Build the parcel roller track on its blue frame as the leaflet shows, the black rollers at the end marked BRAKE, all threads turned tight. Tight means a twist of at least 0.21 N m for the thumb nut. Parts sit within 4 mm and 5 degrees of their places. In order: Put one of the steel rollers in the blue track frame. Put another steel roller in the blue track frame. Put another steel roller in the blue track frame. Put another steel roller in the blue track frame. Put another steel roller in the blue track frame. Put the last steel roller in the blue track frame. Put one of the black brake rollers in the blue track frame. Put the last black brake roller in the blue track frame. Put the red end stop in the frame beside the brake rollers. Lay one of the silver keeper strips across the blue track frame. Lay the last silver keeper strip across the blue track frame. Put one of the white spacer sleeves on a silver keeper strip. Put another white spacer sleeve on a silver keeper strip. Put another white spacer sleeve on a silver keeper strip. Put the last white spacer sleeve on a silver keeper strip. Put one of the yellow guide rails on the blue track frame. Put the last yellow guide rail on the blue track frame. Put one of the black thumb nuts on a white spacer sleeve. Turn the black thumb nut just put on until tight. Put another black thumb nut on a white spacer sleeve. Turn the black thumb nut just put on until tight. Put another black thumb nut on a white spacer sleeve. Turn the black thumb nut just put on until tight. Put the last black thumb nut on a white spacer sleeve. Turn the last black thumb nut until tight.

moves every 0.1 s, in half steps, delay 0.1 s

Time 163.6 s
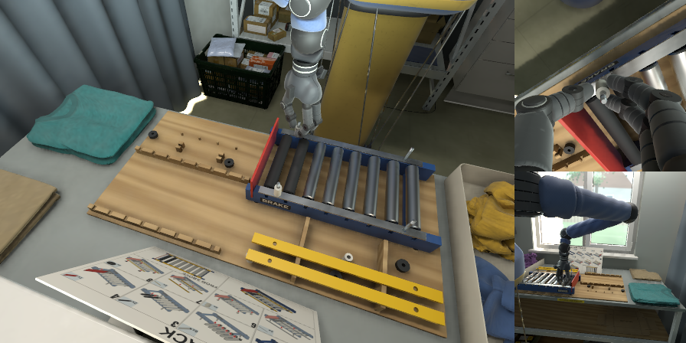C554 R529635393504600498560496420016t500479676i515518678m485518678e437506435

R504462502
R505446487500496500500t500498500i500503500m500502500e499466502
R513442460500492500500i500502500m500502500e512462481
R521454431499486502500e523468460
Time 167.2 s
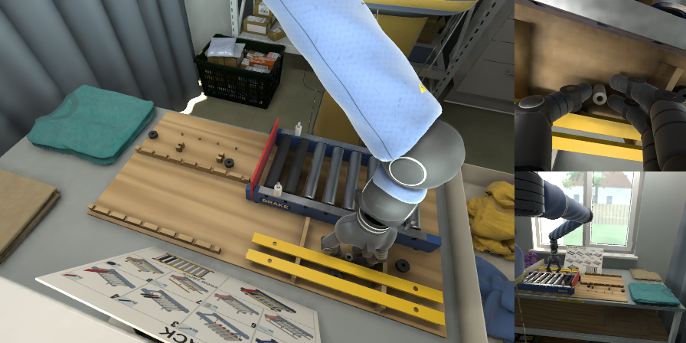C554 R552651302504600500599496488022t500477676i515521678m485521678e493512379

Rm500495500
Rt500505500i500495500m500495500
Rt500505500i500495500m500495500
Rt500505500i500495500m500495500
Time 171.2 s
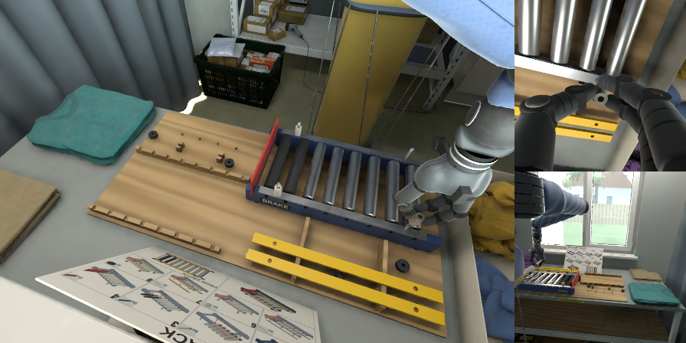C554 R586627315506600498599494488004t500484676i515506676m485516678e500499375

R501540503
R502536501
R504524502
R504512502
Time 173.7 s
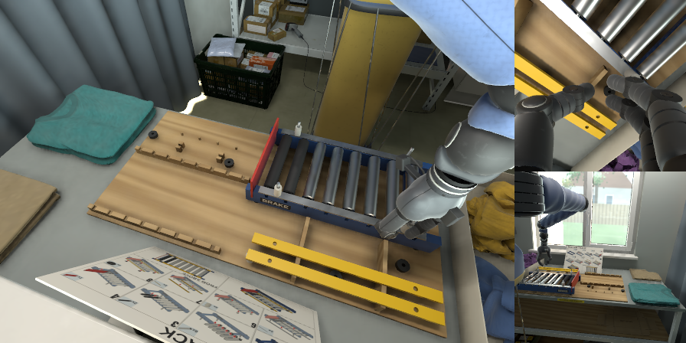C554 R568626303504600502588496547014t500481676i515518678m485518678e502490375

R428496450496420505500t500501501i500498500m500498500
R427498447496420505500t500501500m500499500
R427508447496430505500t500503499i500497499m500497499e512514492
R430520451497444503500t500501500i500499500m500499500e500542494
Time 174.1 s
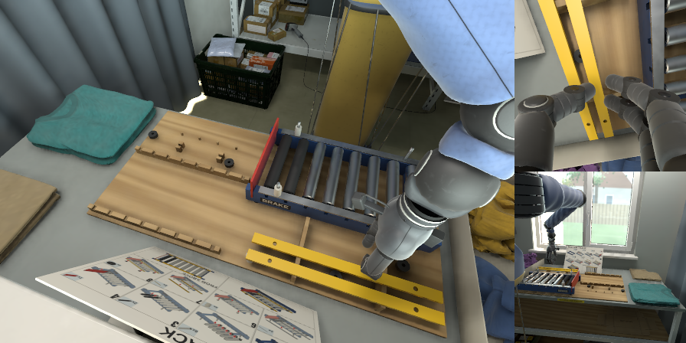C554 R552626291500600501547499588011t500483676i515515678m485516678e505486374

R446528464497466501500t500503499i500498499m500498499e495554496
R468528478497486501500t500505499i500497499m500497499e500546496
R489514491t500499501i500501501m500501501e507530494
R500502500
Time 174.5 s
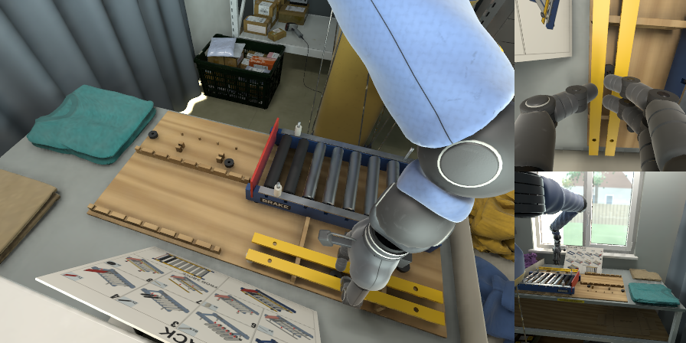C554 R543632285500600501532499595005t500486675i515513677m485514677e504493374

Rm500502501
R503498503499500502500
R502498501
R502514501
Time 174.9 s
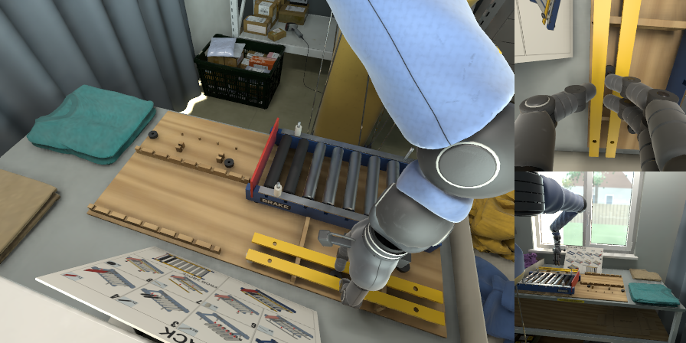C554 R543632285499600500532500595010t500483677i515515678m485516678e503493374

R501530503
R503534503
R503530503
R502524501
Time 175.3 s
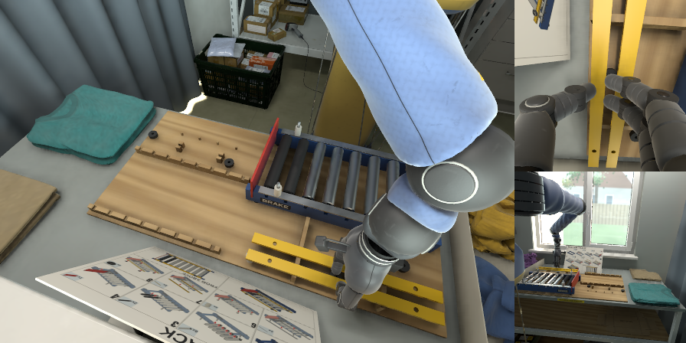C554 R543640285499600500532500595010t500483677i515515678m485516678e505499373

R501520503
R503510503
hold
R503500503
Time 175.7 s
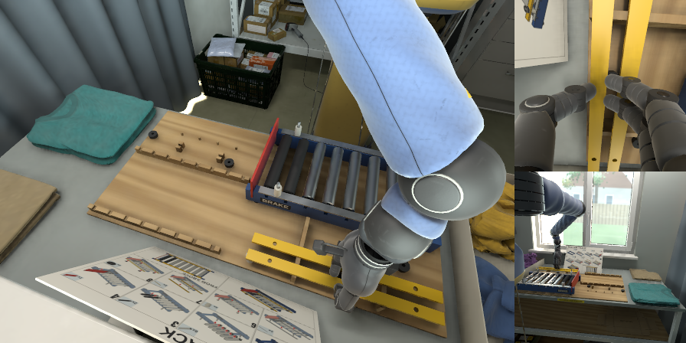C554 R542642285499600500532500595010t500483676i515515678m485516678e505501373

Rt500505500i500495500m500495500
hold
Ri500498500m500495500
Rt500505500i500500499m500494500
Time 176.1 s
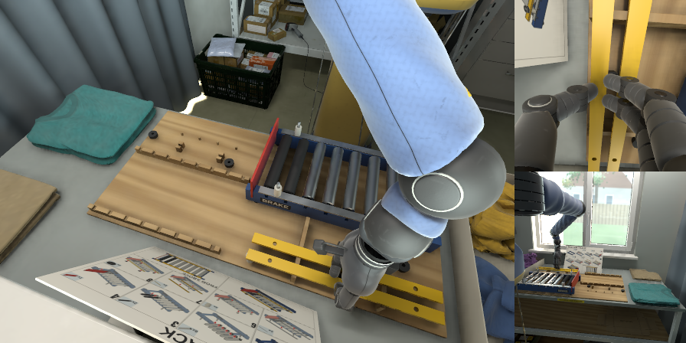C554 R543642285499600500532500595004t500487676i515513679m485513678e505501373

Rt500501500i500498499m500497499
Rt500507497i500493498m500493497
Rt500515492i500487495m500487494
Rt500522489i500483493m500483492
Ri500483492
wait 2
R509496499
R519490495
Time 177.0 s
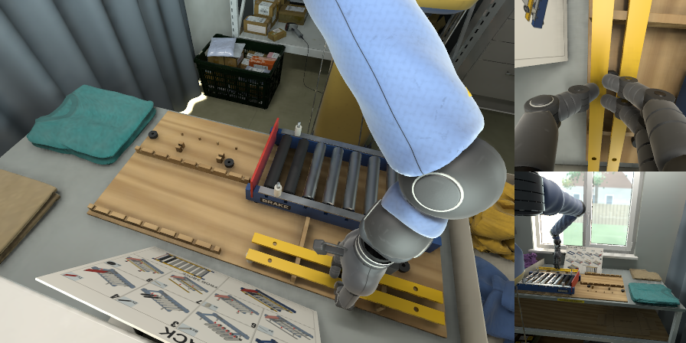C554 R543642285499600500532500595002t500487677i515511678m485511678e505501373

R537490490
R549492486
R539500490
R521504496t500521489
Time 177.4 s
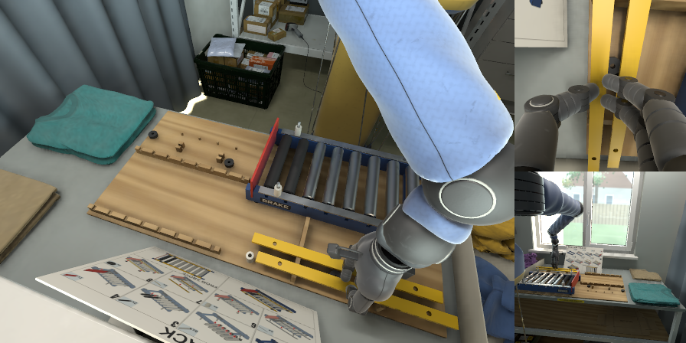C554 R551641283499600500532500595002t500487677i515511678m485511678e512502370

R506504500t500515492i500488494m500488494
R504500502t500504497i500497498m500497498
Rt500497500i500504500m500504500
Rt500496500i500505500m500505500
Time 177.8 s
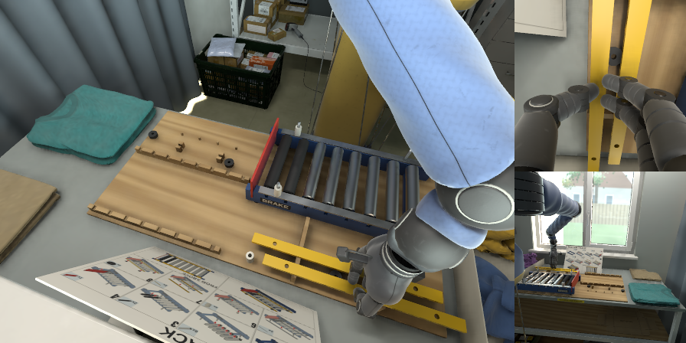C554 R552642282499600500532500595002t500487676i515511678m485511678e512502370

Rt500495501i500505501m500506501
R502496501t500495501m500503500
R502484501t500495501i500501500
R501470503t500497501m500499500
